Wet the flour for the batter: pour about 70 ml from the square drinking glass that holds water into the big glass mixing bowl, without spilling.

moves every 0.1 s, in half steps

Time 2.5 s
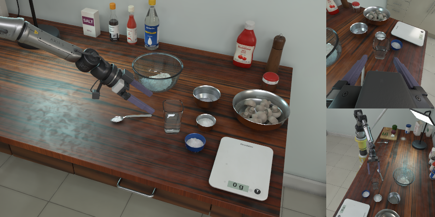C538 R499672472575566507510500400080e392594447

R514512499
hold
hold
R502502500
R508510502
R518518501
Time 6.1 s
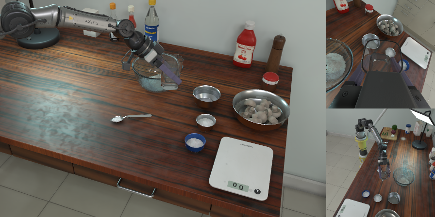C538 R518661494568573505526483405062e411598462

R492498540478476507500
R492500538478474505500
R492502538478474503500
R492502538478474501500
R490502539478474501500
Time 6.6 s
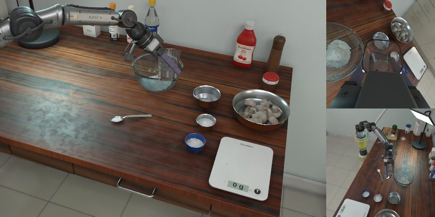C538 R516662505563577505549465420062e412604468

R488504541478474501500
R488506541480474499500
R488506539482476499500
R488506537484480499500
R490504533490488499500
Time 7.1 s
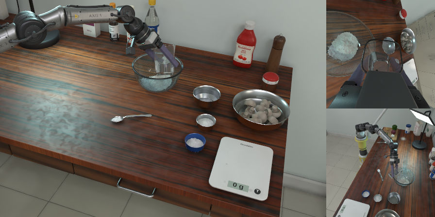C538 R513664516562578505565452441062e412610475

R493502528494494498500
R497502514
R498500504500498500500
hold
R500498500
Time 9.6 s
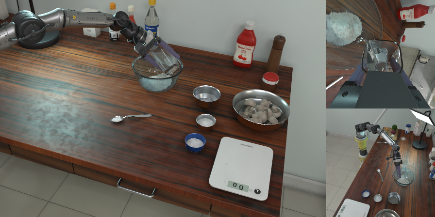C538 R515666523574567506566425505062e409611478

R504500504492492492500
R504500504492492492500
R502502504492492494500
R502500504492494494500
R502500504492494492500
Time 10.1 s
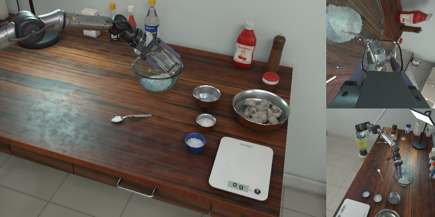C538 R516667524578562506561422516062e409612479

R502502504492494492500
R502502504492494492500
R502500504492494492500
R502500504494494492500
hold
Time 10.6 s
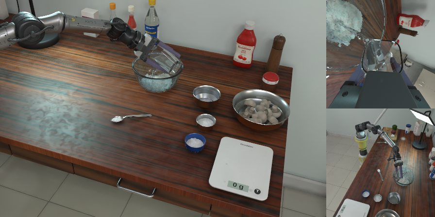C538 R517667525582557506554420526062e408613480

hold
hold
hold
hold
hold
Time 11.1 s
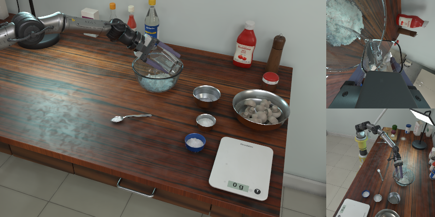C538 R517667525582556507553419526062e408613480

hold
hold
R498496496506506506500
R496494492515512513500
R493492490519514517500
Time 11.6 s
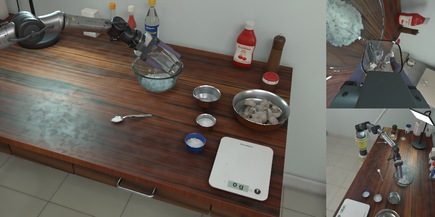C538 R516667524580560506558421519062e409612479

R491494490519516517500
R490494493519518517500
R488494493521520515500
R490494493521522513500
R492496492521522513500
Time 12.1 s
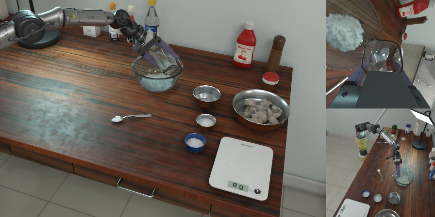C538 R514665522571570505571430492062e410611478

R496496494521522513500
R498496496521522511500
R496496496520524509500
R496496496518524507500
R496496496518524507500
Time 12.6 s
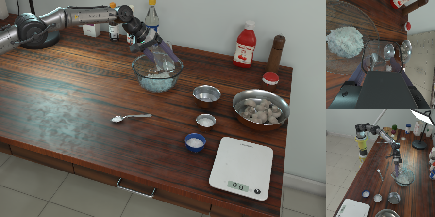C538 R512665521565576505572441463062e411613477

R496496496520524505500
R498496498516520503500
R498498498512514503500
hold
R498500500502502500500
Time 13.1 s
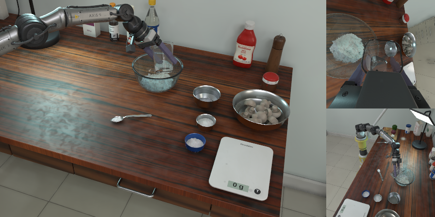C538 R512664520562578505567450445062e412613477

hold
hold
R500496500
hold
hold
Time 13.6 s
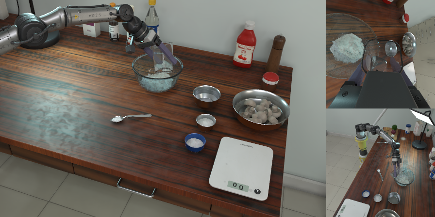C538 R512664520563578505567450444062e411613477

R500496500
hold
hold
hold
R503496486502504500500
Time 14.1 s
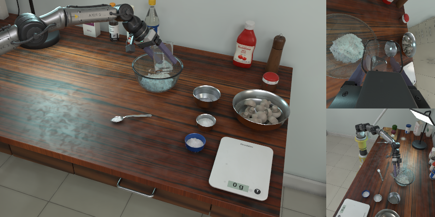C538 R512664520563578505567450444062e411613477

R507494474504508502500
R510492463510512501500
R512492459516518501500
R514490457520524501500
R512492457520526501500
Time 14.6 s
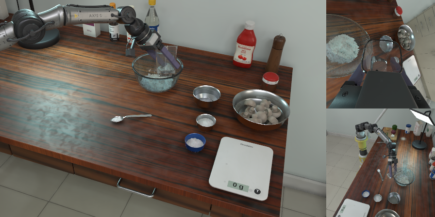C538 R515662510563578505558458430062e412607471

R510494459520526499500
R510492461522528499500
R510496461522526497500
R508494462522526495500
R506496460524526495500
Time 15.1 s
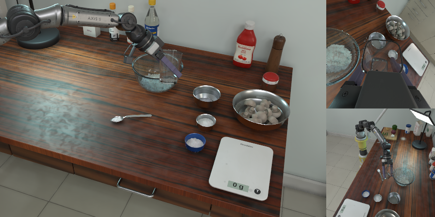C538 R518661499566575505536474410062e412601465

R506498462524524495500
R508502458522524493500
R508504454524524491500
R505514446523522489500
R507526440521518489500
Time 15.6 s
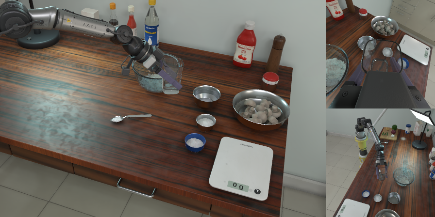C538 R520662486573568506513494401062e410596457

R507550442514510493500
R507572448
R506586462500502500500
R505588478
R501578488
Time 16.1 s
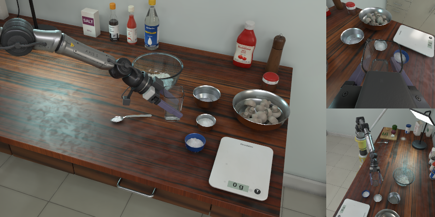C538 R522682474575566506508500400062e413607452

R500560494
R500540498
R500526500
R500512500
hold
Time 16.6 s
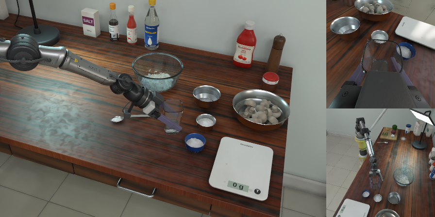C538 R522693474575566506508500400062e414616451

hold
hold
R500498500500500500518
hold
hold
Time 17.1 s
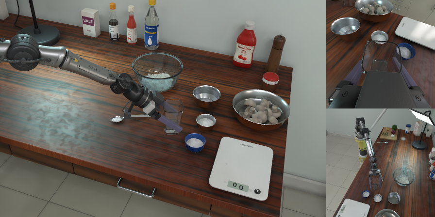C538 R522693474575565506508500400080e413616451

hold
R492498500
R482488499
R470472498
R454458496
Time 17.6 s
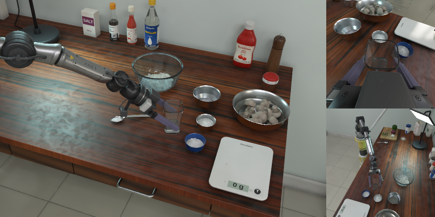C538 R518690473575565506508500400080e410613451

R440446495
R432438494
R432436494e439428487
R438440495
R450452497
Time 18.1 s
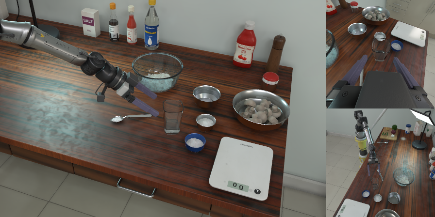C538 R500673472576565506508500400080e393596447

R466466496
R480480497
hold
hold
R500500500
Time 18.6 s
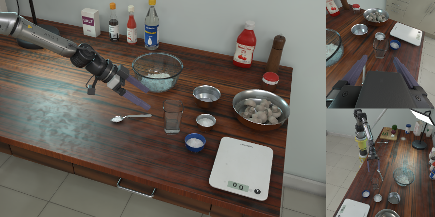C538 R495668471575565506508500400080e388590446

hold
hold
hold
hold
hold
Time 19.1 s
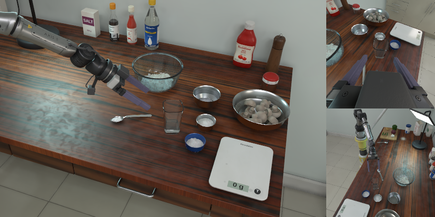C538 R495668471575566506508500400080e388590446

hold
hold
hold
hold
hold
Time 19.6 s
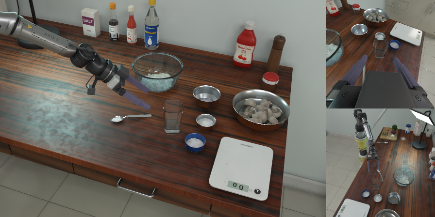C538 R495668471575566506508500400080e388590446

hold
hold
hold
hold
hold
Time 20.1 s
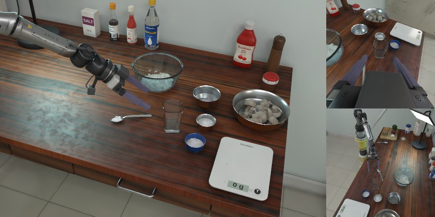C538 R495668471575566506508500400080e388590446

done
